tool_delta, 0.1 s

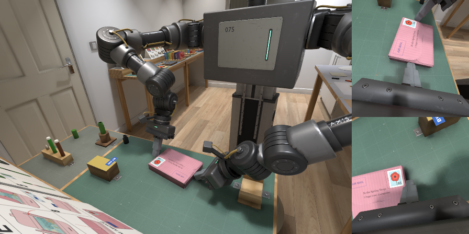R -114 433 540, -26 91 -33, -79 0 62, 0. L 39 445 424, -58 67 45, 61 0 79, 0. Camera 1265, -4 46 89, 100 8 0

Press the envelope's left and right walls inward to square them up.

R500497500500500500501 L501501502
